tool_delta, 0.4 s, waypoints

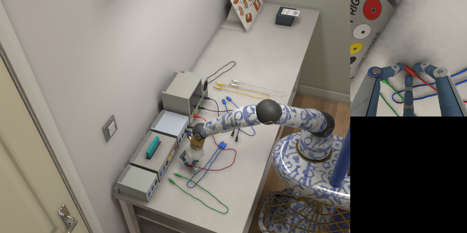R -37 1450 1105, -21 98 5, 95 22 -22, 26, tips 0 -20 147, 18 12 146, -18 11 147. Base. Camera 2287, -6 71 70, 100 8 0

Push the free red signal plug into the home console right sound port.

R500501499500500500503t500501500i501501501m499501501 B500500500
